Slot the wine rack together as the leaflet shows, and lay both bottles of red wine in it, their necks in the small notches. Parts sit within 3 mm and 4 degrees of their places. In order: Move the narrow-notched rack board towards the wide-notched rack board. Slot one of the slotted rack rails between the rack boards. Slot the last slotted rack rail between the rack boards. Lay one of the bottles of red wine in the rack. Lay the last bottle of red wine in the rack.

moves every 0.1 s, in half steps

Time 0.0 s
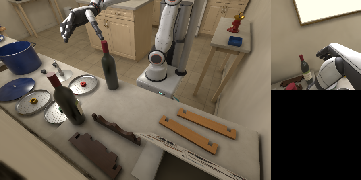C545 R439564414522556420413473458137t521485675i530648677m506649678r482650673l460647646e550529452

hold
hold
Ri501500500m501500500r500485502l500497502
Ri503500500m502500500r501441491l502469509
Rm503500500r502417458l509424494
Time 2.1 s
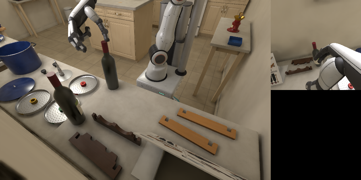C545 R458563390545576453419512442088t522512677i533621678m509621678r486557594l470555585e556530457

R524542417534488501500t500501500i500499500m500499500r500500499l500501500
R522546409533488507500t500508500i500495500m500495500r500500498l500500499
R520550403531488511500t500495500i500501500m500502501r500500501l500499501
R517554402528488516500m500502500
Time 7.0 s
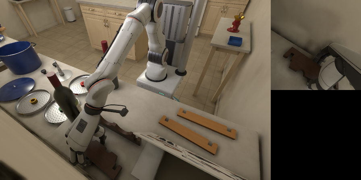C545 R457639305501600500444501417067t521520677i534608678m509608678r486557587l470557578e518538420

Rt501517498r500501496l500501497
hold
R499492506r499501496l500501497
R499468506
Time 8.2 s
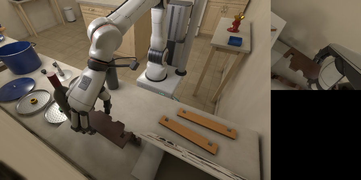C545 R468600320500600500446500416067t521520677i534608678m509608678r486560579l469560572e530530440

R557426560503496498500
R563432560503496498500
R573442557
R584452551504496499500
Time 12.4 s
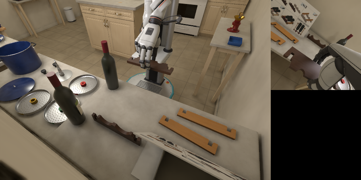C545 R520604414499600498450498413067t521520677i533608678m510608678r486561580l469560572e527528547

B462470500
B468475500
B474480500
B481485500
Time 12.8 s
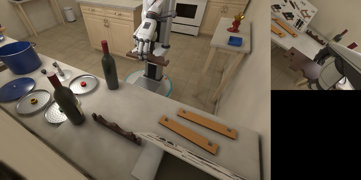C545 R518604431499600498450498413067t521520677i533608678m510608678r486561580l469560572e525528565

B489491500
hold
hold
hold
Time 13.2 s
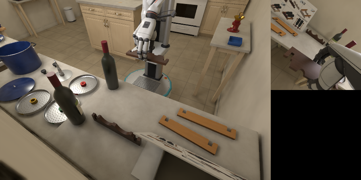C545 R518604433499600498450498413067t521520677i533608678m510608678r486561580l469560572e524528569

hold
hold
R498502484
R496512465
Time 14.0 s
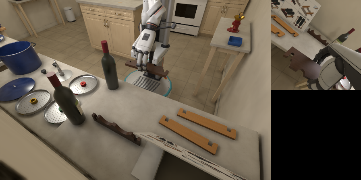C545 R517616417499600500450499413067t521520677i533608678m510608678r486561580l469560572e525529552

R496556430
R494554428
R494546431
R495538435
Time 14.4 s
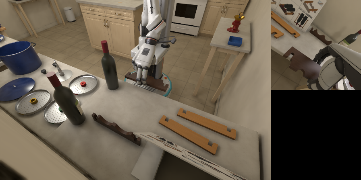C545 R516628401499600500450500413067t521520677i533608678m510608678r486561580l469560572e526533535

R498528456
R500520480
R501508494
hold
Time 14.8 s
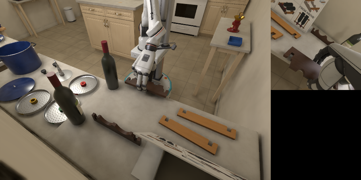C545 R516632397499600499450499413067t521520677i533608678m510608678r486561580l469560572e526535528

hold
hold
R498496501i500492499m499493498
hold
R497504500501500502500
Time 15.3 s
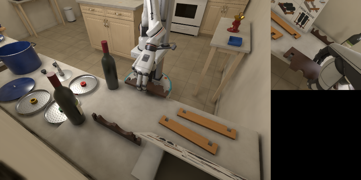C545 R516632396499600498450498413067t521520677i533608678m509608678r486561580l469560572e526535528

R495518497504500502500
R493528495504500502500
R496528498
R498520501t501508499i500496499m500496499
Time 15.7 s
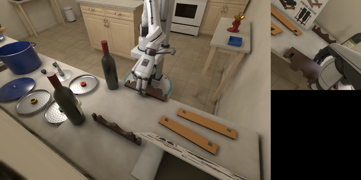C545 R515639395498600501450500413067t521520677i534608678m509608678r486561580l469560572e526537524

R500508503t500499500i500499500m500499500
Ri500501500m500501500
Rt500499500i500502500m500502500
Rt500499500i500503500m500503500
Rt500498500i500503500m500503500
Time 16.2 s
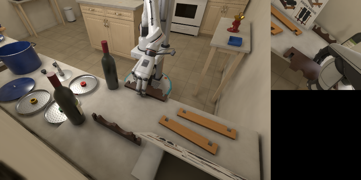C545 R515639395498600501450499413072t521517677i534610678m509610678r486561580l469560572e526537523

Rt500495500i500509500m500509500r500499502l501497503
Rt500497500i500510500m500510500r500497509l500498504
Rt500499500i500509500m500508500r500499507l501497508
Rt500501500i500505500r500499504l500499505
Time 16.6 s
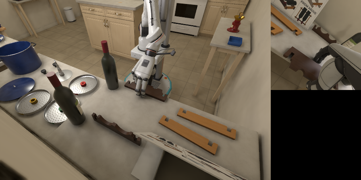C545 R515639395498600501450499413085t521514677i534620678m509620678r486558587l469557578e526537524

Ri500501500r500500503
Ri500497500m499501500l501500502
Rr500500503l501500502
Ri500497500r499500503l501500502
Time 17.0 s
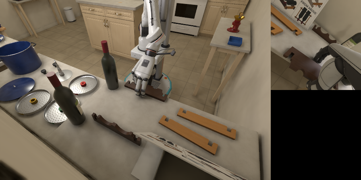C545 R515639395498600501450499413085t521515677i534620678m508621678r486558590l470556582e526537523

Rm500499500l500500502
R500484503t500506500i500494500m501495500r500499503l501499502
R500460503t500511500i500489500m501489500
R502428503t500512500i500488500m500488500
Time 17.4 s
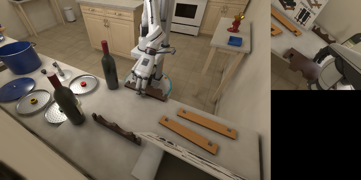C545 R515636395498600501450499413073t521520677i534613678m509615678r486557594l470555584e526537525

R508406507t500497500i500488500m500488500
R515412509504496505500i500489500m500488500
R519440511508486514500i500489500m500489500
R522470508513478520500t500501500i500499500m500498500
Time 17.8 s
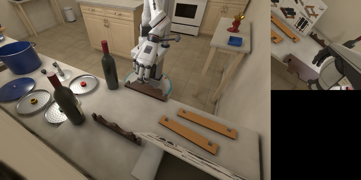C545 R517620396495600502452499412060t521518677i534599678m509601678r486557594l470555584e527535529

R522484508513474523500t500509500i500501500m500501500r500500499
R519494511513474523500t500504500i500498500m500498500r500499500
R517500512514474522500t500507500m500495500r500499500
R517502512514474522500t500510500i500496500r500500501
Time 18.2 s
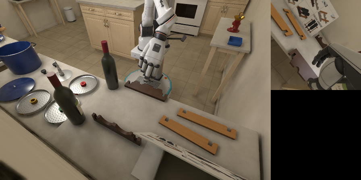C545 R521617399475596510472503404051t521524677i534595678m509597678r486557594l470555584e529535528

R519504511513474523500t500514500i500497500m500496500
R518506514513474523500t500508500i500501500m500500501
R518510514513474523500t500504499i500496500m500496499r500500498l500501499
R515510513514474522500t500502500i500499500m500499500r500500499l500500501
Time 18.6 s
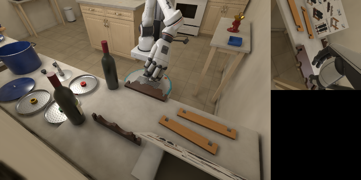C545 R523618401458590512489508401037t521536677i534594678m509594678r486557594l470555584e532536527

R515512516514474522500t500502500i500501500m500499500l500500501
R515512516512476521500t500508499i499499499m500497499r500501498l500500499
R515512516512476521500t500501500i500501500m499500500r500500501l501500500
R512514516514474522500t500504499i500498500m500498499r499500500l500500499
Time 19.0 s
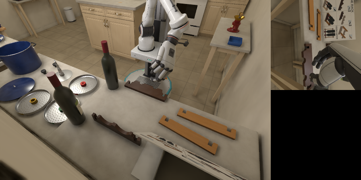C545 R526621404440579511508519402028t522542676i533592677m509591677r486557592l470555584e534536527

R514516517514474522500t500498501i500501501m500502501r500500501l500500501
R512516519513474523500
R512514519513474523500r500500501
R511516517513476520500
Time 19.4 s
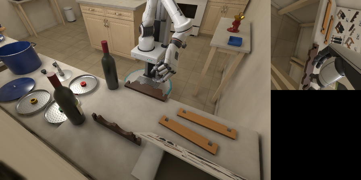C545 R528624407425566505523532408032t521540677i533593678m509593678r486557594l470555585e536536527

R511516517513476520500
R509516518513474523500
R510516520513474523500
R508516519514474522500
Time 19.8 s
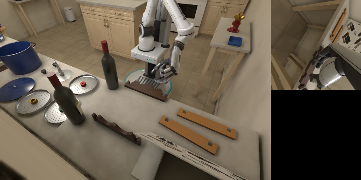C545 R530627410415552495533546418032t521540677i533593678m509593678r486557594l470555585e538536528

R505516519514476522500
R506516518512476521500
R506516518512474521500
R505516519514474522500
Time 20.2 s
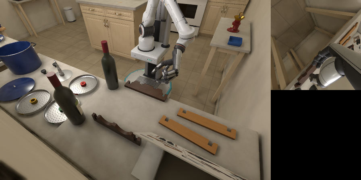C545 R531630413410539482539560430032t521540677i533593678m509593678r486557594l470555585e539535530

R503516520514476522500
R502516519513476523500
R501516517512476521500
R501516517514474522500
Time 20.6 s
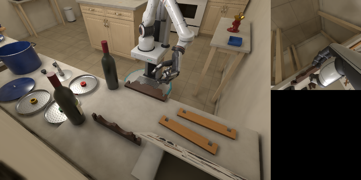C545 R532633415409527470540571443032t521540677i533593678m509593678r486557594l470555585e540535531

R499516518514474522500
R498514517513474523500
R497514515513476523500
R495512514514476522500
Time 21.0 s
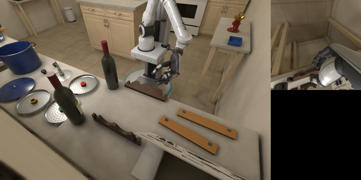C545 R532636418414514452536585461032t521540677i533593678m509593678r486557594l470555585e540534533

R494512512514476522500
R491512512512474521500
R490512510512474521500
R489510509513476523500
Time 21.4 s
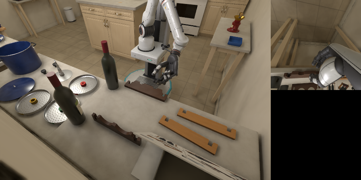C545 R531638419423506436527593476032t521540677i533593678m509593678r486557594l470555585e539534535

R488510504514476522500
R484508500514474522500
R482506496513474523500
R486504495509482518500
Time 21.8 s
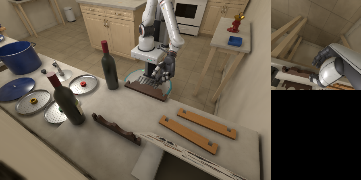C545 R529640418436501423514599490032t521540677i533593678m509593678r486557594l470555585e538533535

R493502498503492508500
R498500501
R500498503502500499500
hold
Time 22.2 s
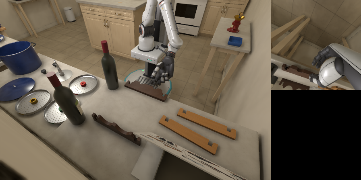C545 R529641418440501420511599493032t521540677i533593678m509593678r486557594l470555585e537533535

hold
hold
R488502491505490509500
R478502482508482517500
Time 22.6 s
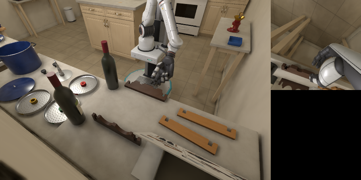C545 R528641417442501419508599495032t521540677i533593678m509593678r486557594l470555585e537533535

R476502479508482517500
R481500482506488511500
R490498490504494505500
hold
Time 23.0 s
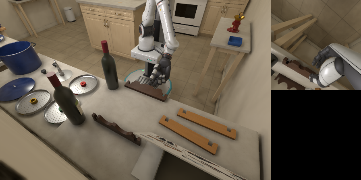C545 R524641413450500414500600500032t521540677i533593678m509593678r486557594l470555585e536534534

hold
hold
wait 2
R500498500
hold
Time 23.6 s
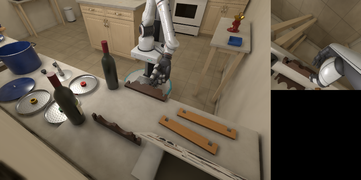C545 R525641412450500414500600500032t521540677i533593678m509593678r486557594l470555585e536534534

hold
hold
R490500490
R481500479500498500500
R475500471
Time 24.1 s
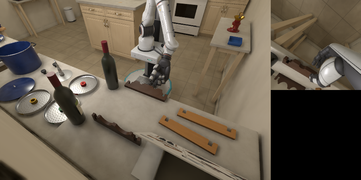C545 R523641410450500413500600500032t521540677i533593678m509593678r486557594l470555585e535534532

R475498471
R480498475
R485496481
R493498491
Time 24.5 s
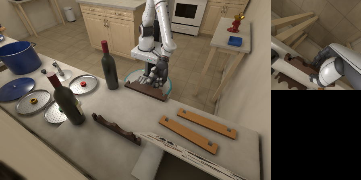C545 R519641404450500413500600500032t521540677i533593678m509593678r486557594l470555585e535535529

hold
R500498503
Rt500504500i500497500m500497500
Rt500510500i500491500m500491500
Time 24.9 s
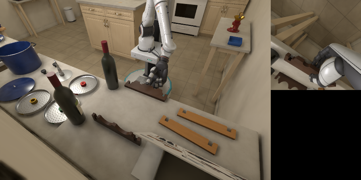C545 R518641404451500413500600500030t521541677i533592678m509592678r486557594l470555585e535535529

Rt500513500i500487500m500488500
Rt500504499i500498499m500498499
Rt501506497i500498498m500498498r500500497l501500497
Rt501513494i499495497m500495496r500500496l501501496
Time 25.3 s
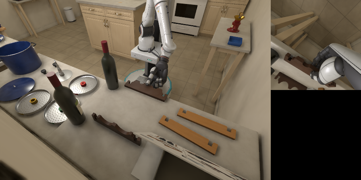C545 R518641404451500413500600500014t522550676i533585678m509585678r486557593l470555584e535535529

Rt501516494i499492497m500492496r500500496
Rt501514496r500500496l501501496
Ri498492498r500500496
Rr500501496l501501497
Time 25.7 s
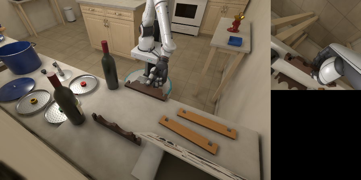C545 R518641404451500413500600500011t522552675i533584677m509585677r486557587l470557579e535535529

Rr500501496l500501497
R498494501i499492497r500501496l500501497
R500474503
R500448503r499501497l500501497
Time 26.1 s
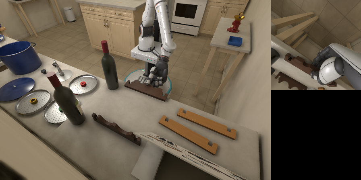C545 R518639404451500413500600500011t522552675i533584677m509585677r486558583l470558575e534535530

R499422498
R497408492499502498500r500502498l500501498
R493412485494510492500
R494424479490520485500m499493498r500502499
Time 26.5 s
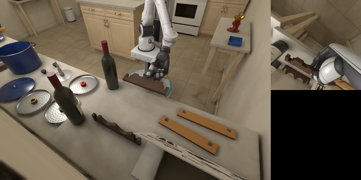C545 R518622402448501414503600499012t522551676i533584677m509584676r486560580l469559573e531532539

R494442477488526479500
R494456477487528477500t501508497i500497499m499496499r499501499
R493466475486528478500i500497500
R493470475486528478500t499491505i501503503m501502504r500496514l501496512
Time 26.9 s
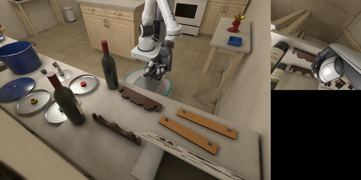C545 R516612397432503427518598488000t523563672i533578676m508577674r486561580l469559572e532532536

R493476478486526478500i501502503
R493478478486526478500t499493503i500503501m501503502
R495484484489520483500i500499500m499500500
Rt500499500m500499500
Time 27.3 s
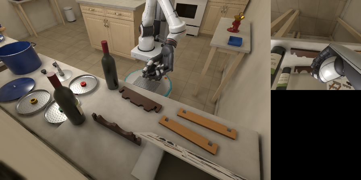C545 R514608393420509440529592475005t521554676i533581678m509580678r486557594l470555584e533535530

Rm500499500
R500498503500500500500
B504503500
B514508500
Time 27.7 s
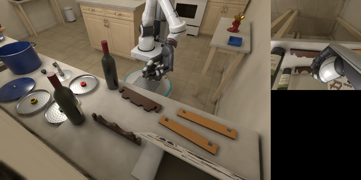C545 R514608392420509441530592474004t521554677i533580678m509579678r486557594l470555584e534535529

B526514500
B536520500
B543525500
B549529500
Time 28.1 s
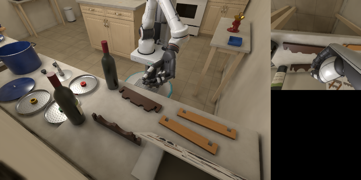C545 R514608376420509441530592474004t521554677i533580678m509579678r486557594l470555584e533535513

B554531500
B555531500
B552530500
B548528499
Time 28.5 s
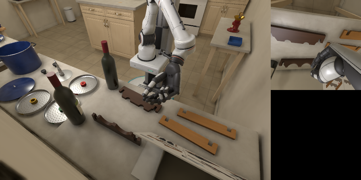C545 R513608348420509441529592474004t521554677i533580678m509579678r486557594l470555584e532535486

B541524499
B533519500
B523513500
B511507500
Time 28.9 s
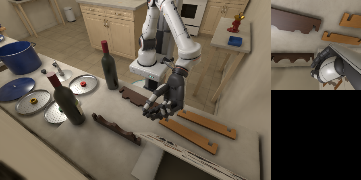C545 R512608331420509441529592474004t521554677i533580678m509579678r486557594l470555584e532535469

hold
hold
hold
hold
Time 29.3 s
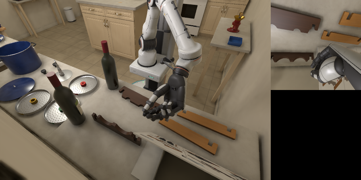C545 R513608331420509441529592474004t521554677i533580678m509579678r486557594l470555584e532535468

hold
hold
Rt500499500m500501500
R498492504496506495500t500494500i500506500m500507500
